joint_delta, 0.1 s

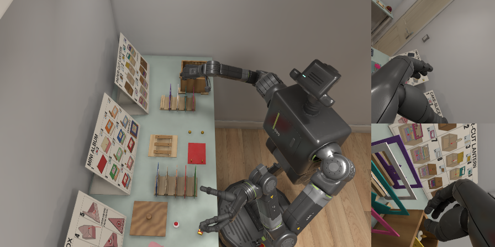R joints -37 37 55 124 21 -73 -5, 214 -651 165, -15 -58 -80, 93 -35 8, 6, tips 15 37 124, 24 57 125, 6 57 125, -10 41 66, -22 39 59. L joints 46 16 -19 129 -14 -85 114, 535 189 496, 90 -43 0, -43 -90 -5, 96, tips 15 12 123, 21 -106 124, 4 -106 125, -13 -107 122, -28 -104 102. Torso joints 338. Base. Camera 746 507 1393, -25 -56 -79, -92 40 1

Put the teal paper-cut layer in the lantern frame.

R542509407539425448571501t500500500i500500500m500500500l500500500 L499500500500500501500500t500500500i500500500m500500500 B500500500
